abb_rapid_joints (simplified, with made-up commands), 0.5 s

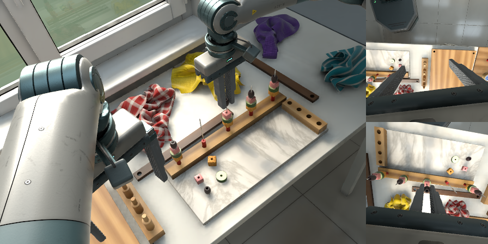R joints 104 17 -91 88 -77 94 -98, 619 -23 159, 0 0 -100, 18 98 0, 16. L joints -22 136 35 105 132 -83 36, 507 349 301, 0 0 -100, 0 100 0, 128. Torso joints 574. Camera 219 410 780, 54 -38 -76, -70 -69 -15
T_ROB_R: MoveAbsJ [103.8,16.7,-90.7,87.6,-76.9,93.8,-98.2], v10, fine, tool0;
T_ROB_R: g_MoveTo 16.5;
T_ROB_L: MoveAbsJ [-21.6,136.1,34.6,105.1,131.8,-83.4,35.6], v10, fine, tool0;
T_ROB_L: g_MoveTo 128.0;
Set_torso [574.4];

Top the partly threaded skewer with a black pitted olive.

T_ROB_R: MoveAbsJ [101.4,17.1,-91.8,89.1,-79.1,91.7,-97.4], v80, fine, tool0;
T_ROB_R: g_MoveTo 14.1;
